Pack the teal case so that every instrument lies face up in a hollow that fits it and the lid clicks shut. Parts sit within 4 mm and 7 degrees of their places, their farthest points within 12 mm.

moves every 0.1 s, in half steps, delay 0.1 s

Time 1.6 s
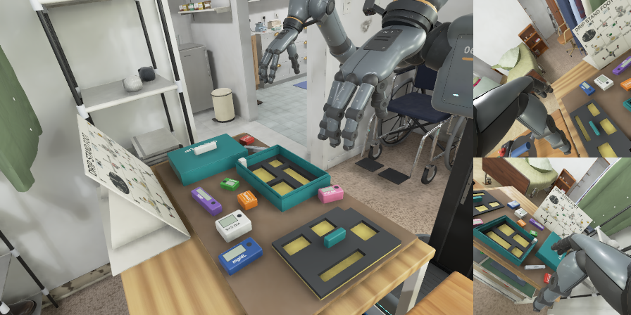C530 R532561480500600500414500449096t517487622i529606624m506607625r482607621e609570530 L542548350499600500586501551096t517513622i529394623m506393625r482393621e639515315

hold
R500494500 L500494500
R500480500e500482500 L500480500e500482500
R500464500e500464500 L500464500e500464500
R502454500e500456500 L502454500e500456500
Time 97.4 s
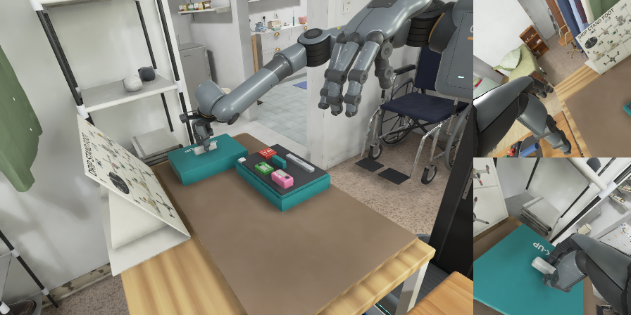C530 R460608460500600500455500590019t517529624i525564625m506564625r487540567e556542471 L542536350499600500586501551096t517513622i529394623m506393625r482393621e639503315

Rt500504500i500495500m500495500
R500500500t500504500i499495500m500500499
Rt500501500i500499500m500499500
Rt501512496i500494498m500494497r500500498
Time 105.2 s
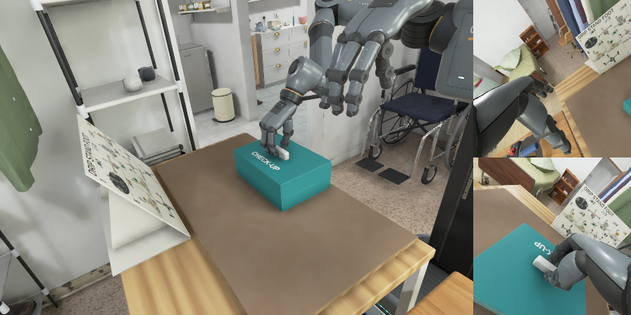C530 R518599423497600499413497450010t517533623i525559624m506559624r486543557e578521513 L543536350499600500586501551096t517513622i529394623m506393625r482393621e639504316

R500494500
hold
hold
R502494498
hold
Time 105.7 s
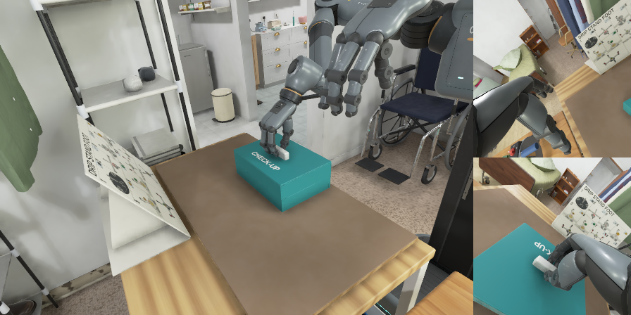C530 R518599423498600500413498450010t517533623i525560624m506560624r486543557e578521513 L542536350499600500586501551096t517513622i529394623m506393625r482393621e639504316

hold
R502496500t501516495i499492498m500492497
Rt500501500i500499500m500499500
Rt500499500i500501500m500501500
R502494500t500499499i500501499m500501499
R502484500t500499499i500502499m500502499
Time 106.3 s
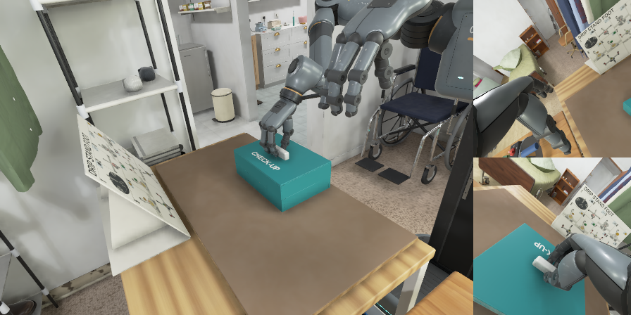C530 R518598423498600499413498450014t517531623i525562625m506561625r486543557e579520513 L542536350499600500586501551096t517513622i529394623m506393625r482393621e639504316

R502470500t500498500i500502500m500502500
R500450500t500491500i501508500m500509500r500499504
R500436502t500487500i501513500m500513500r500498506
R497426506t500483500i502517500m500517500r500498507
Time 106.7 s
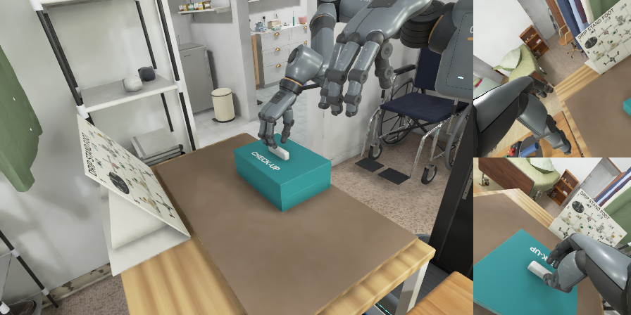C530 R518590423497600499413497450024t517526623i525567625m506567625r487542559e580518514 L543536350499600500586501551096t517513622i529394623m506393625r482393621e639504316

R494426511t500486500i501515500m500514500r500499505
R484442524t500491501m500509500r500499504
R477466533
R479492529
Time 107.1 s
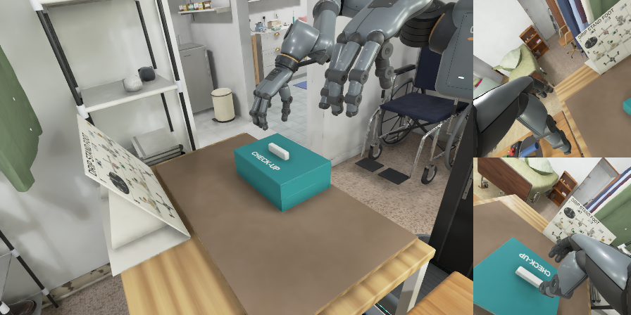C530 R515575428498600499413497450057t517510624i527584624m506583624r487540566e586513517 L543536350499600500586501551096t517513622i529394623m506393625r482393621e639504316

R487508520
R494510511
R497504504
hold
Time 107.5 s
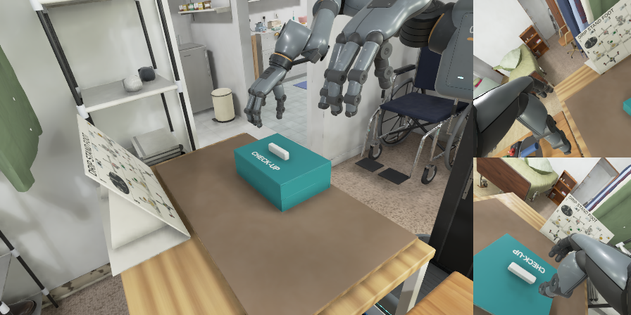C530 R513577431498600499413498450058t517510624i527584624m506584624r487540566e587513518 L542536350499600500586501551096t517513622i529394623m506393625r482393621e639504316

hold
hold
hold
hold
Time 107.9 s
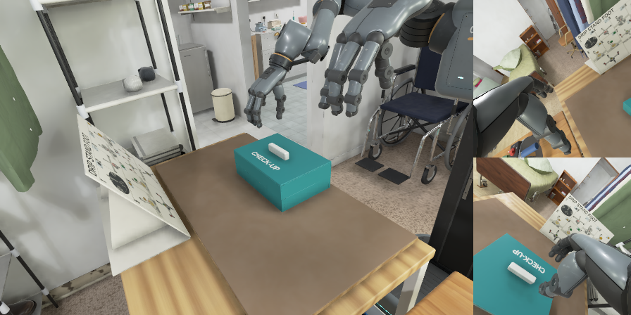C530 R513577431498600499413498450058t517510624i527584624m506584624r487540566e587513518 L543536350499600500586501551096t517513622i529394623m506393625r482393621e639504316

hold
hold
hold
hold
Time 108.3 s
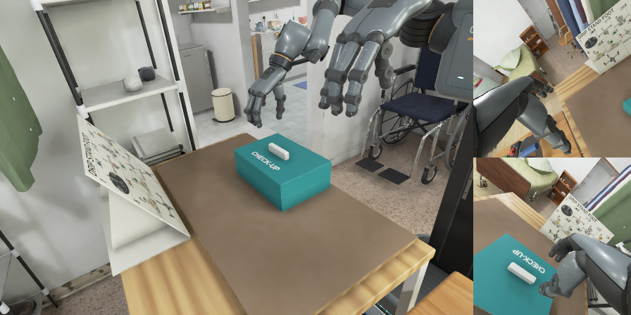C530 R513577431498600499413498450058t517510624i527584624m506584624r487540566e587513518 L543536350499600500586501551096t517513622i529394623m506393625r482393621e639504316

done
